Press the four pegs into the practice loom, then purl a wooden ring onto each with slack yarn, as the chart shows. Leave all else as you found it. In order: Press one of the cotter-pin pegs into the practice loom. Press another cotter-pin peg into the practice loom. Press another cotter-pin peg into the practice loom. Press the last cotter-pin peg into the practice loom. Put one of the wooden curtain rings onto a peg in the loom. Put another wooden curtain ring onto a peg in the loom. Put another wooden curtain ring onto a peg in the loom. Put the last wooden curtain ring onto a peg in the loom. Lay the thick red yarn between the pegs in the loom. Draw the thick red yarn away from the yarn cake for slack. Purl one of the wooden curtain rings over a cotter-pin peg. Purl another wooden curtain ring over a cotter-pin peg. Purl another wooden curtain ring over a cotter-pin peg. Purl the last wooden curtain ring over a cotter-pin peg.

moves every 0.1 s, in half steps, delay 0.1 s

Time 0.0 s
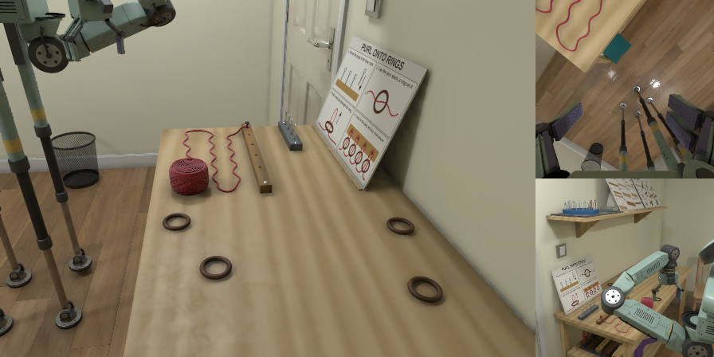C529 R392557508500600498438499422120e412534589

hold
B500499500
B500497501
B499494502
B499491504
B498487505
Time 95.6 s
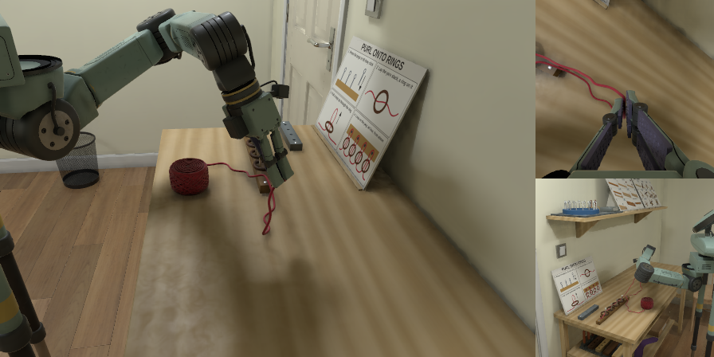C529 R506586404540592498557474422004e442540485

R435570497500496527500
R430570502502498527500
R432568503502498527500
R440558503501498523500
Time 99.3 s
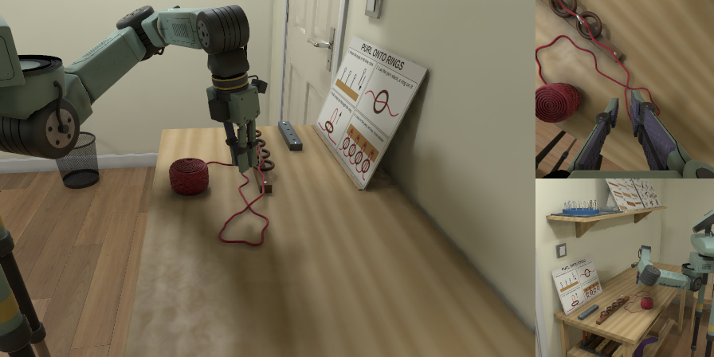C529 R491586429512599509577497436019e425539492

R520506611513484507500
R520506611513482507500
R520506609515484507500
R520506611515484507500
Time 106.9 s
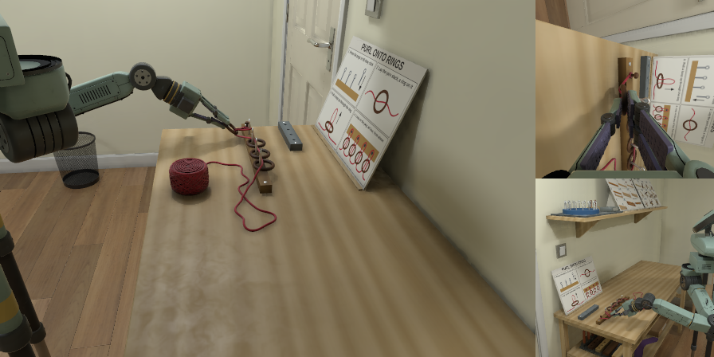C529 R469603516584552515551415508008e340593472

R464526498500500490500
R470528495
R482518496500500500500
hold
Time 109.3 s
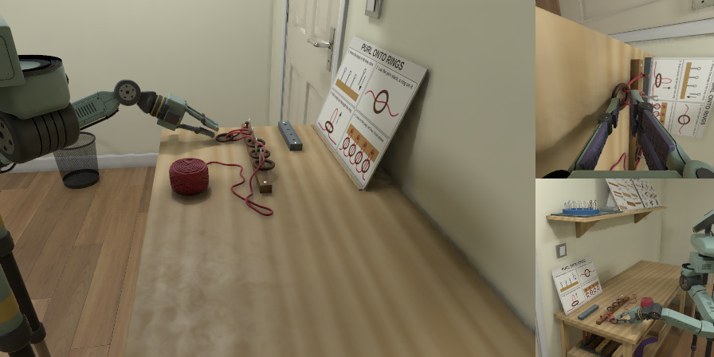C529 R462608516588545515545411508015e335605459

R472488496497500512500
R474476496498500520500
R490466498496500528500
R502454500494500534500
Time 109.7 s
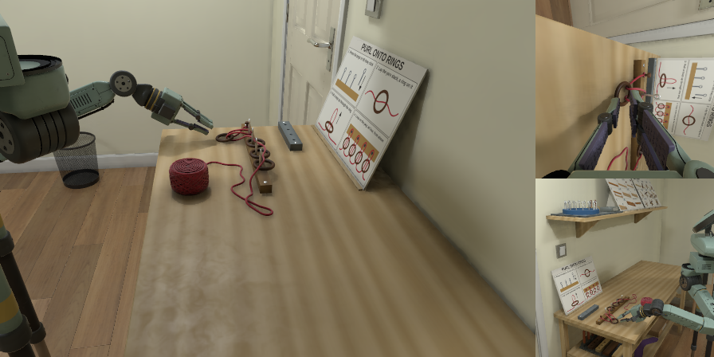C529 R457604515581557514556418509015e332594463

R506450501493500537500
R510448500493500537500
R515452497493500537503
R525460491498504536500
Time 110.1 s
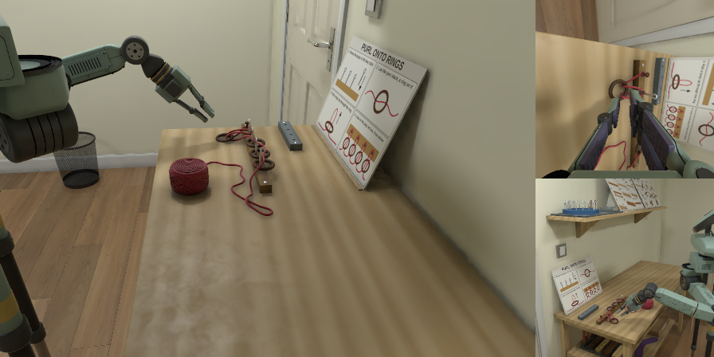C529 R459595515566574512573433513015e336576473

R535470483504506536500
R549484476510510535500
R560494471513512534500
R565500466515514534500
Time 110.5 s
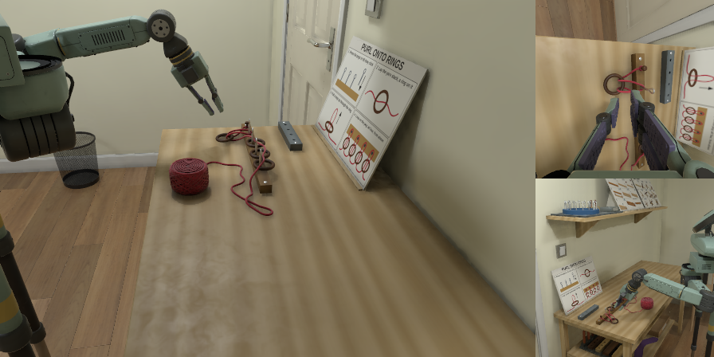C529 R469590511543589512590456505018e355551487

R565502466515514534500
R566500464515514534500
R565500466515512532500
R565500466515512532500e626456514
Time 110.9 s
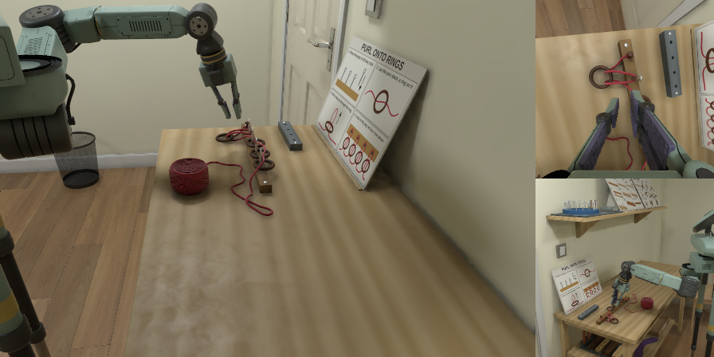C529 R480590504525595518597476494018e372540492

R565500466515512532500e630484515
R565500466515514532500e632488506
R565502466515514534500e633480491
R568500464515514534500
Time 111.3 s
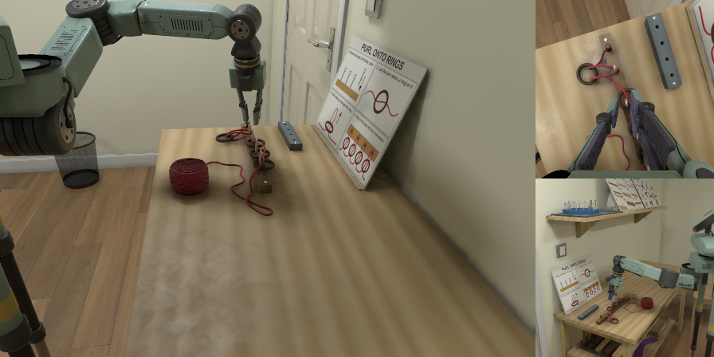C529 R495590496502596528598504482018e405533494

R563500465513512532500
R551500473513510525500
R539500480510508519500
R523500489506506512500
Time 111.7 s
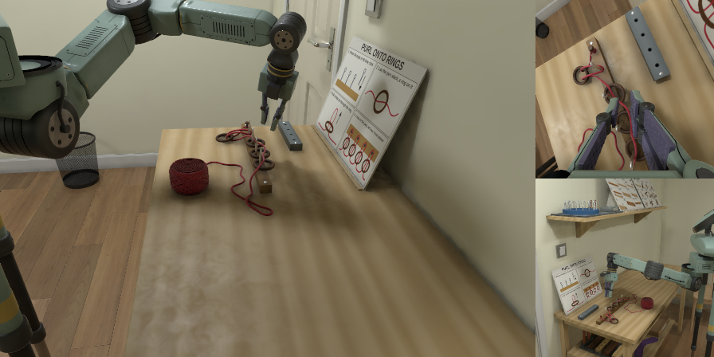C529 R507590491485592536594524476018e427530488

hold
hold
hold
hold
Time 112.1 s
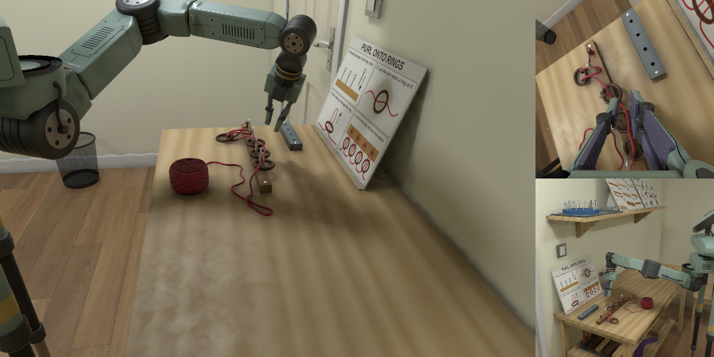C529 R507590490484592537593526475018e429530487

R500506500499500506500
R500512502496500516500
R499522504496500526500
R499528506494500534500
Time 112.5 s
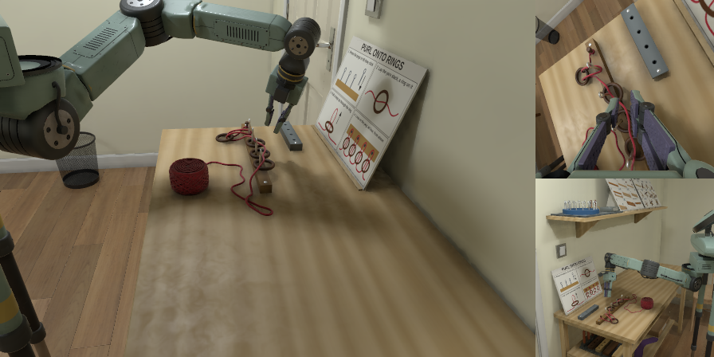C529 R507591490478591535591532475018e431531487

R499530506494500536500
R499528506494500536500
R497530505493500537500e564524472
R499528506495500538500e561518465
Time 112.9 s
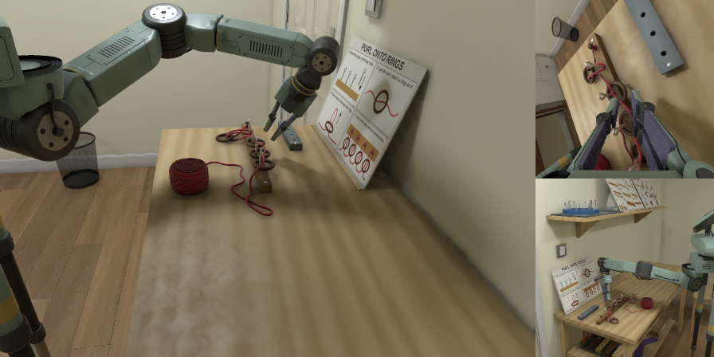C529 R507598492452583531579555473018e447537481

R497524505496500534500e558508460
R495522505496500528500e550498460
R490522506496500516500e527490473
R486524509
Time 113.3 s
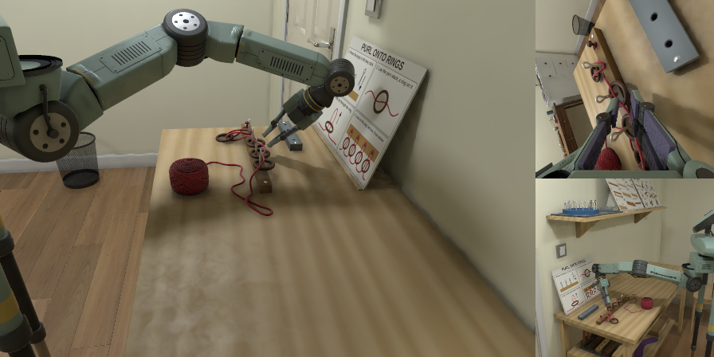C529 R506603493437572528566569471018e457538474

R481526510
R481522510
R488514506
hold
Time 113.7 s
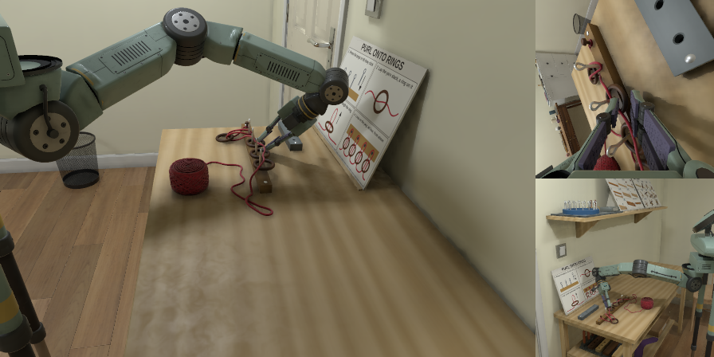C529 R502608495437572528566569471018e454538476

hold
R500500500500500500482
hold
hold
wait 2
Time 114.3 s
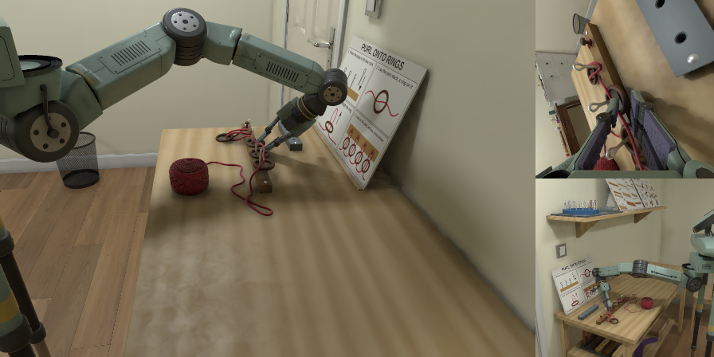C529 R502608495437572528566569471017e454538476

hold
hold
hold
hold
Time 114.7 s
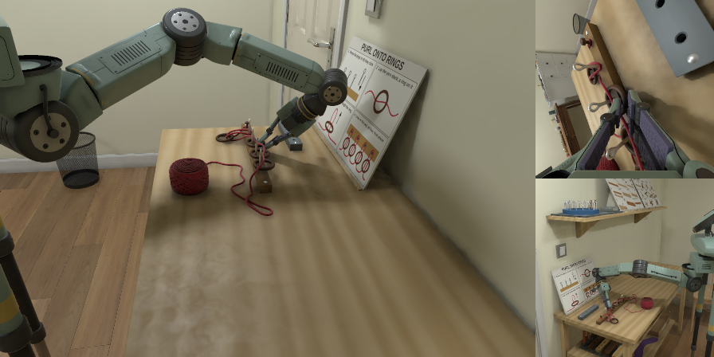C529 R502608495437572528566569471009e454538476

hold
R498496500502500492500
R498492498504500482500
R496486499504500472500
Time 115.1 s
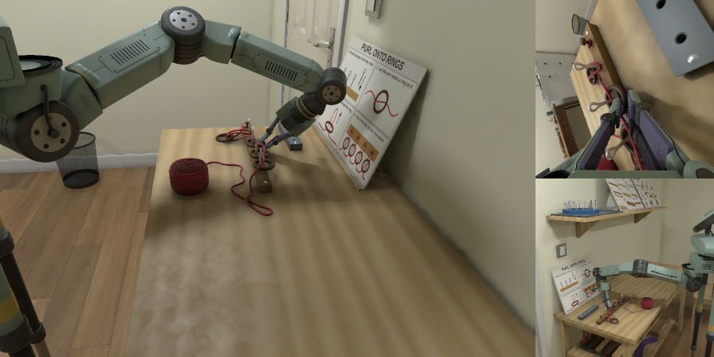C529 R502607495441575529570566471009e451536477

R495484497506500466500
R492482498507500463500e426460528
R493482496507500463500e423478534
R494484499505500462500e418490537
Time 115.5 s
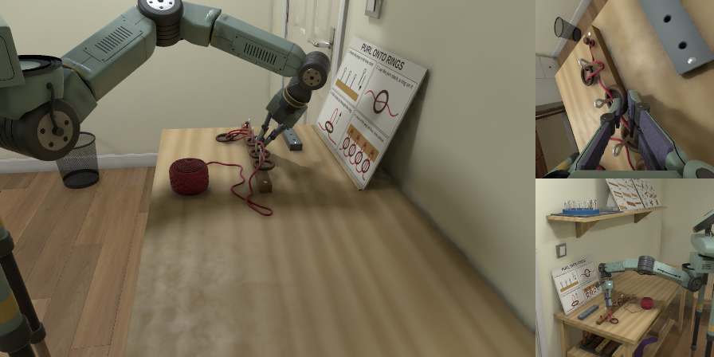C529 R501604494462586534584547474009e437528483

R494484501505500462500e418500535
R492484500505500460500e416508534
R490484500507500461500e414516534
R490484500507500463500e419524533
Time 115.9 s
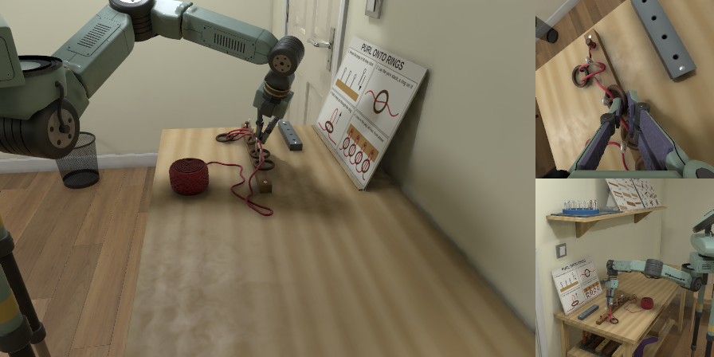C529 R499600494487592537594523475009e420529490

R490484500507500463500e419534531
R487484501507500463500e418542528
R485484501505500462500e417548524
R484486500503498462500e418542516
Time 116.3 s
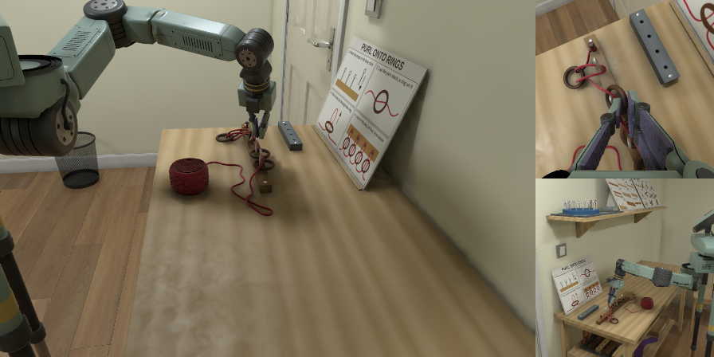C529 R497597494512590541597499476009e404537495

R484490500501496461500
R481494502496494464500
R481498502487492466500
R481498504483492467500
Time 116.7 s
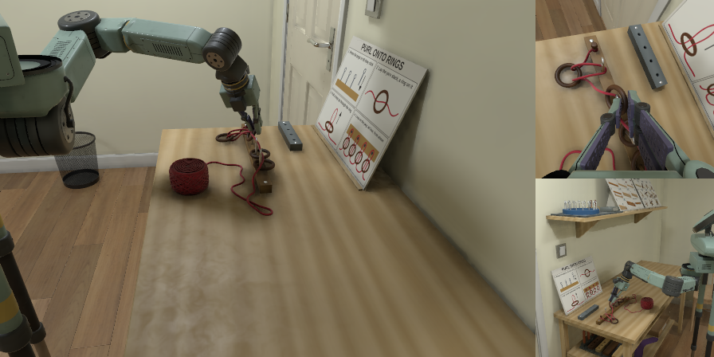C529 R493595494533585540594473480009e387545497

R482500506478492468500
R482502506476494470500
R480504508474498469500
R480504508474500469500
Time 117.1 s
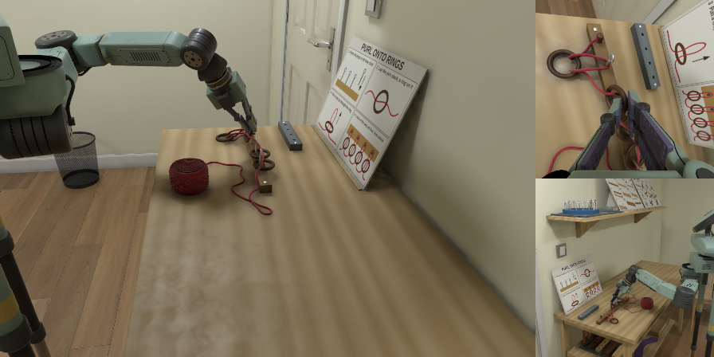C529 R490595495550582528586450490009e371558495

R477506509474502471500
R473510508476504470500
R467516509480506469500
R459522509485510468500
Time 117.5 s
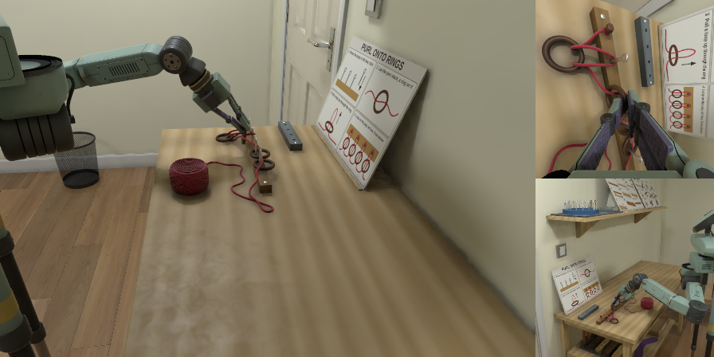C529 R485596497565574515575434498009e359571490

R455526510487512466500
R453524510488512464500
R455524508489510467500
R455524506492508472500
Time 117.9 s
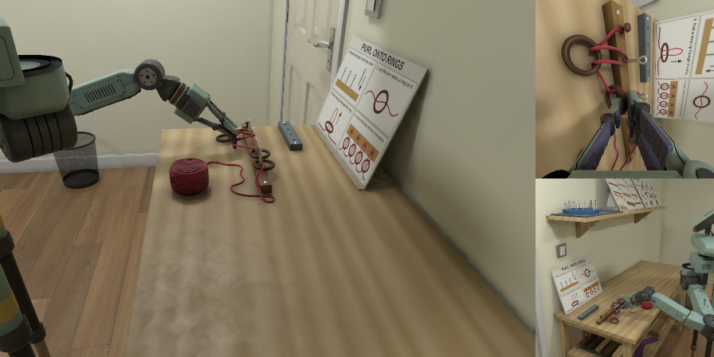C529 R476601499582557503557418499009e344593476

R458526503497504479500
R465528500499502487500
R473530500
R485520501
